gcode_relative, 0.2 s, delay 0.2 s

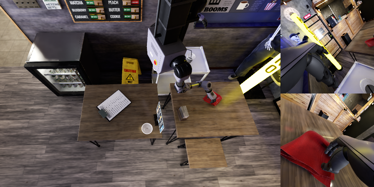R 497 -348 761, 6 -10 -99, 45 -88 11, 32, tips 15 24 124, 23 71 125, 5 72 125, -13 71 122, -33 72 110. L 579 301 1164, 26 -27 -93, -66 66 -37, 94, tips 15 8 124, 25 -101 125, 5 -102 126, -16 -101 122, -39 -98 105. Base. Camera -472 -681 2200, 17 41 -90, 93 -36 2

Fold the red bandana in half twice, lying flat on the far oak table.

T1 G91 G1 X1.2 Y-1.6 Z0.4 A0.4 B0.0 C0.0 S77.9
T1 M100 (thumb) 0.7 -11.8 -1.1
T1 M100 (index) 0.6 6.6 0.0
T1 M100 (middle) 0.0 11.5 -1.0
T1 M100 (ring) -0.6 7.7 0.0
T1 M100 (little) -1.4 6.6 0.1
T2 G91 G1 X0.0 Y0.0 Z0.0 A0.0 B0.0 C0.0 S93.8
